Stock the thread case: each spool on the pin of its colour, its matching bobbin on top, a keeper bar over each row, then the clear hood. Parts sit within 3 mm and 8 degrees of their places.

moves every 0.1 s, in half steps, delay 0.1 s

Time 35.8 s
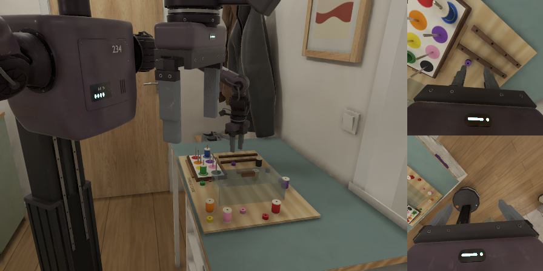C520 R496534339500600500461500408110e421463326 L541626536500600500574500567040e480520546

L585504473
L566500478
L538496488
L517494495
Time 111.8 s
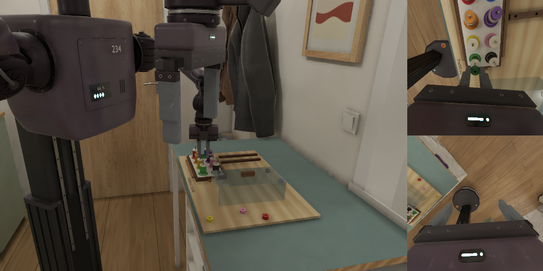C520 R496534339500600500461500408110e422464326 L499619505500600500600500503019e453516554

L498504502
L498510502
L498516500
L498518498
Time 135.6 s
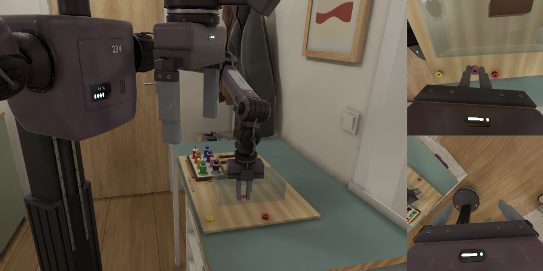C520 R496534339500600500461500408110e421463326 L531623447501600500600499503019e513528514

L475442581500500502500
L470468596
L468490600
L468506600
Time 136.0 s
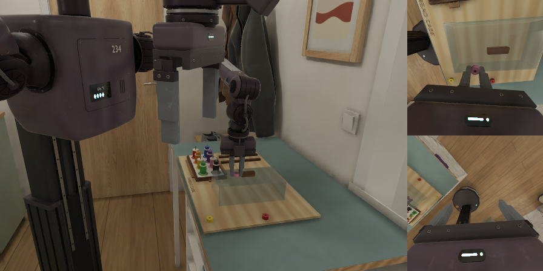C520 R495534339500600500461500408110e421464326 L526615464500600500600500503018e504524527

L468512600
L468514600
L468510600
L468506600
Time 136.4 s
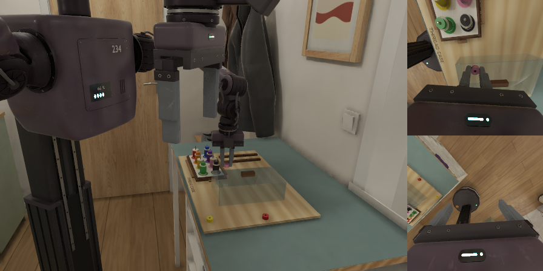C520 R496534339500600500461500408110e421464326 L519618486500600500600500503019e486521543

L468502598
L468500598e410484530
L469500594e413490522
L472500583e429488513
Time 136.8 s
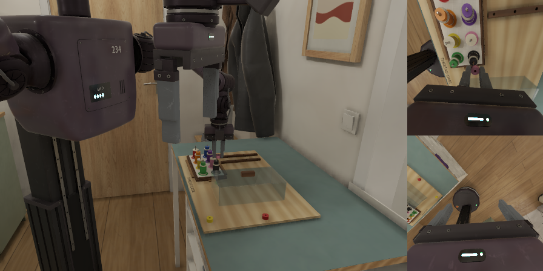C520 R496534340500600500461500408110e422464326 L513618509500600500600500503019e465516552

L479498566
L487498541
L493498519
hold
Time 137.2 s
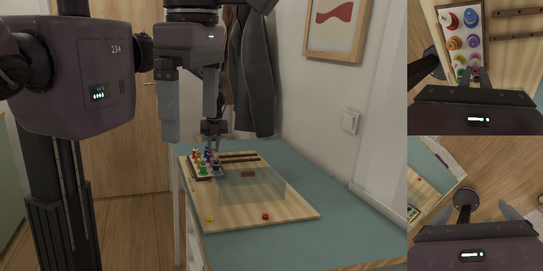C520 R496534340500600500461500408110e422464326 L509618521500600500600500503019e453513554

L496498501
hold
hold
hold
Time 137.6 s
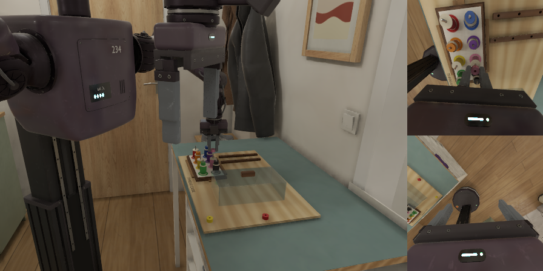C520 R496534339500600500461500408110e422464326 L509618522500600500600500503019e452513554

hold
hold
L498500498
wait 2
L496498499
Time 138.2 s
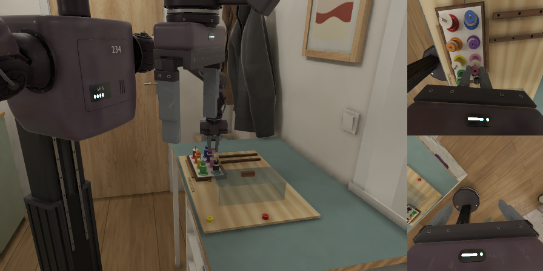C520 R496534339500600500461500408110e422464326 L509619522500600500600500503019e453513554

hold
L496500497
L498506498
L498512498
L498518500
L498520500
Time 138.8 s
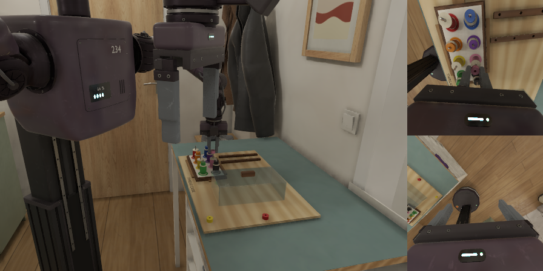C520 R496534339500600500461500408110e422464326 L509620521500600500600500504019e454513553

L496518497
L496514497
L498514500
L498510500500500500514
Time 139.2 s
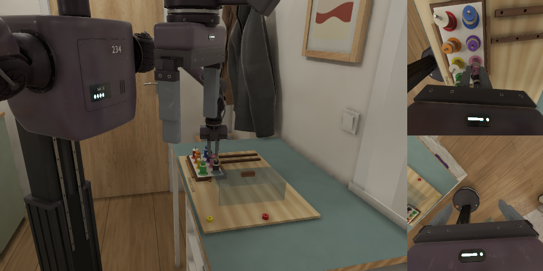C520 R496534340500600500461500408110e422464326 L509625521500600500600500504019e457514553

L498504498
hold
hold
hold
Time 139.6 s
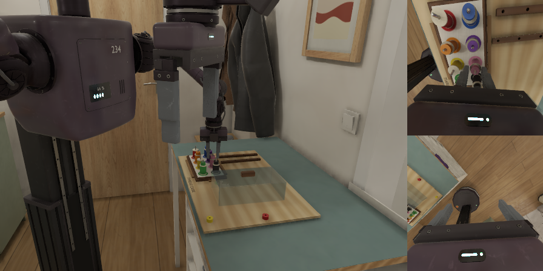C520 R496534339500600500461500408110e422464326 L509626521500600500600500504033e457514553

hold
L496498499
hold
hold
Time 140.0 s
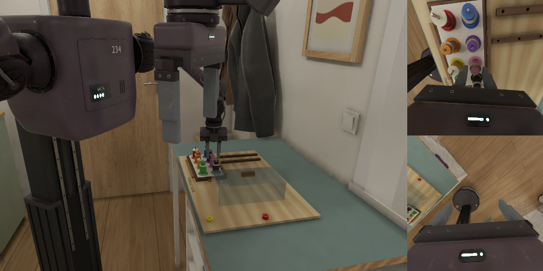C520 R496534339500600500461500408110e422464326 L509626521500600500600500504033e457514553

hold
L498472500
L498450498
L496454489
L496468473
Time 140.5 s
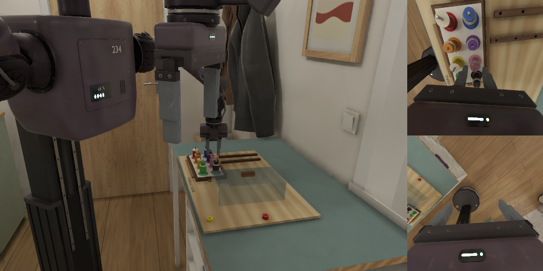C520 R496534340500600500461500408110e422464326 L509620521500600500600500504033e453512553

L497486445e522514500
L495502418
L495508404500500500500
L492510399
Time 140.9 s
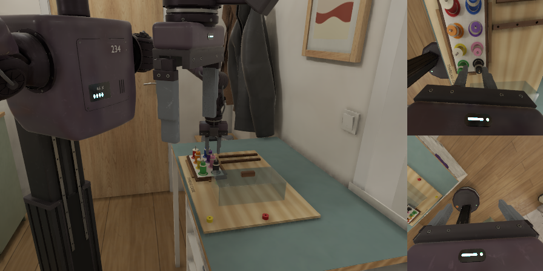C520 R496534340500600500461500408110e422464326 L508618507500600500600500504033e463515552

L490508397
L490502397
L492498399
L492494399
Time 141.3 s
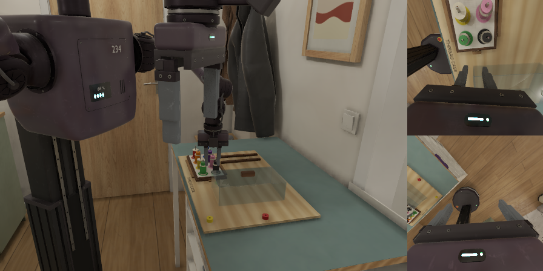C520 R496534339500600500461500408110e422464326 L507619485500600500600500504033e483520545

L494490398
L494490398e596516422
L494494398e591512411
L492502399
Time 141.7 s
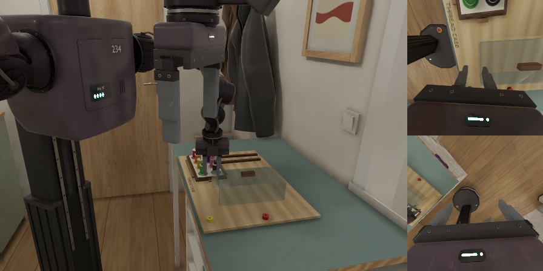C520 R496534339500600500461500408110e422463326 L506618462500600500600500504033e503524528

L492522399
L493540404
L493554416
L492558434
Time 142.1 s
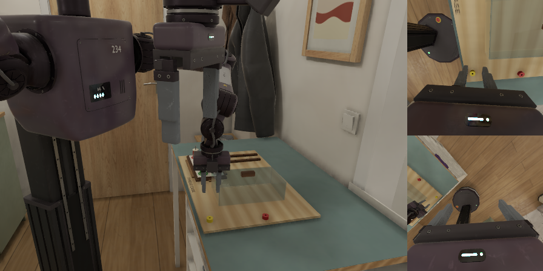C520 R496534339500600500461500408110e421464326 L505625440500600500600500504033e516532506

L495540459
L497518481
L499504494
hold
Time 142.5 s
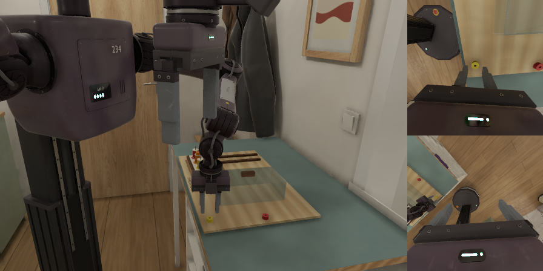C520 R496534339500600500461500408110e421464326 L504632432500600500600500504033e517536499

hold
hold
hold
L498500502
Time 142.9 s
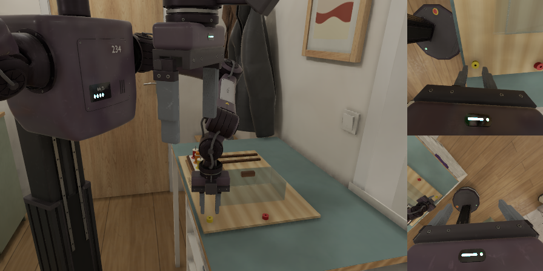C520 R496534339500600500461500408110e421464326 L504632432500600500600500504033e517536499

L497500504
hold
L499500504
hold
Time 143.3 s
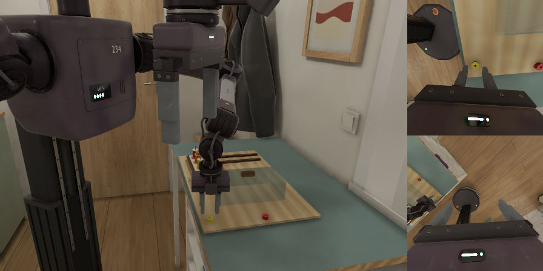C520 R496534339500600500461500408110e421464326 L504632432500600500600500504033e517536500

hold
hold
L498510500
L498522502e501504492
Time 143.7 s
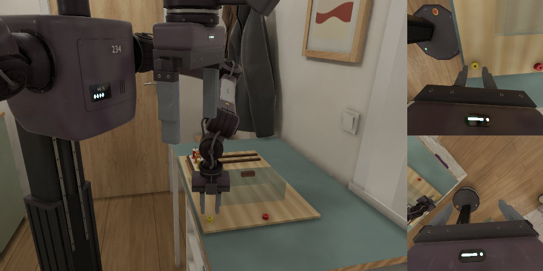C520 R496534339500600500461500408110e421464326 L504633432500600500600500504033e517537500

L498526502
L500524500
L498518502
L498512502
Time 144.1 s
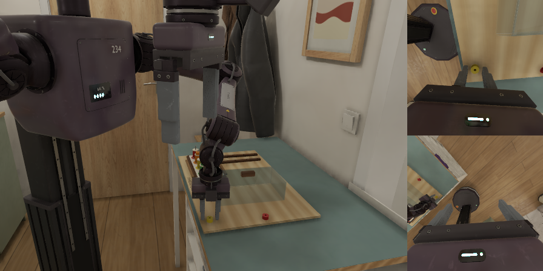C520 R496534339500600500461500408110e421464326 L504639432500600500600500504033e517538498

hold
hold
L498498500500500500467
L498500500
hold
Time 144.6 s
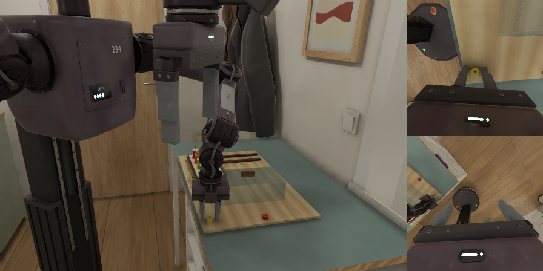C520 R496534339500600500461500408110e421464326 L504640432500600500600500504033e517539498

hold
hold
hold
hold
hold
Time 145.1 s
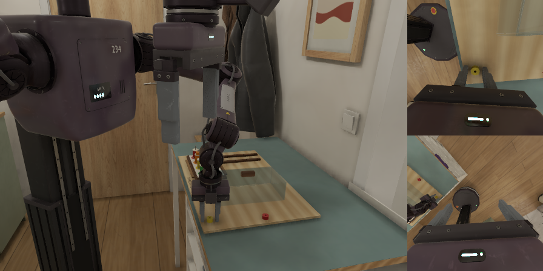C520 R496534339500600500461500408110e421464326 L504640432500600500600500504020e517539498

hold
hold
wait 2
L499480504
L498462510
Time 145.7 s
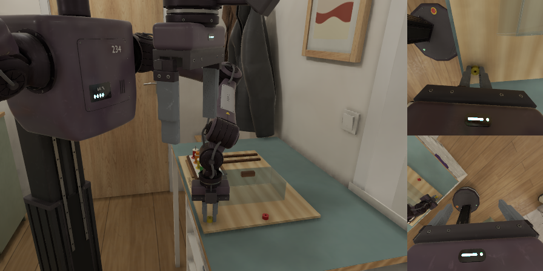C520 R496534339500600500461500408110e421464326 L504638432500600500600500504018e517538499

L495458532
L491464555
L489466581
L488466599
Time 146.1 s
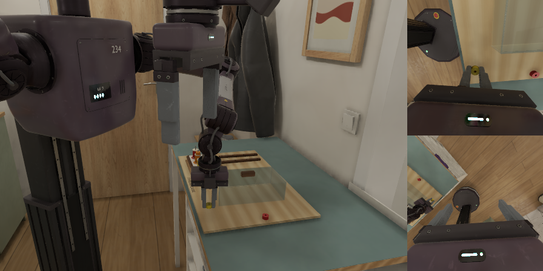C520 R496534339500600500461500408110e421464326 L503630444500600500600500504018e513533512

L489466606
L487466605
L487466605
L487466603
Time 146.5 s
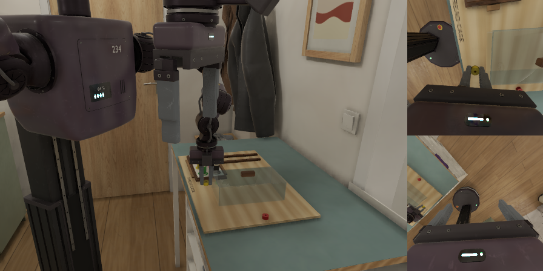C520 R496534340500600500461500408110e421464326 L501622467500600500600500504018e496525536

L487476603
L487486605
L487494605
L487498603e381474535
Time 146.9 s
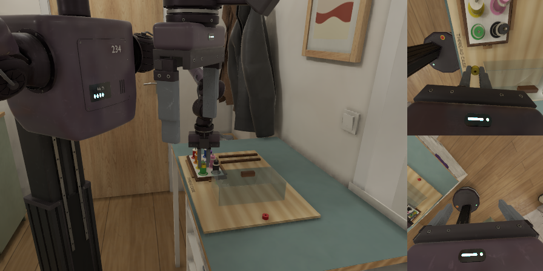C520 R496534339500600500461500408110e422464326 L499619491500600500600500504018e469516551

L487498603
L488498599
L488500587
L491500567
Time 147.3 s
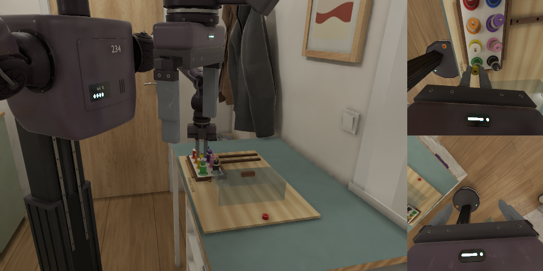C520 R495534340500600500461500408110e422464326 L496619513500600500600500504018e448511554

L493498541
L495498521
L497498508
hold
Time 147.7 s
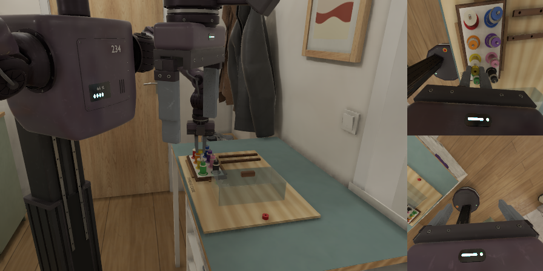C520 R496534339500600500461500408110e422464326 L496619519500600500600500504018e443509553

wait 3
L498498498
L497498495
hold
hold
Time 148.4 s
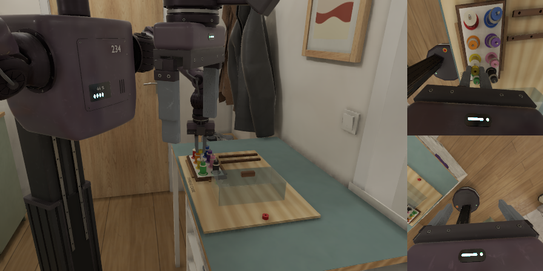C520 R496534340500600500461500408110e422464326 L496619518500600500600500504018e444509553

L498498500
hold
L498500500
L498506500
L496514499e508506501
L496518499e508510501
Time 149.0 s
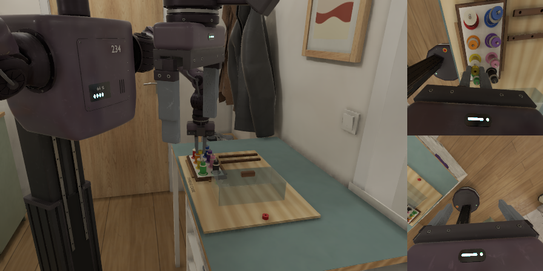C520 R496534339500600500461500408110e422464326 L496620518500600500600500504018e444510553

L498518500
L498518500
L498516498
L496514497
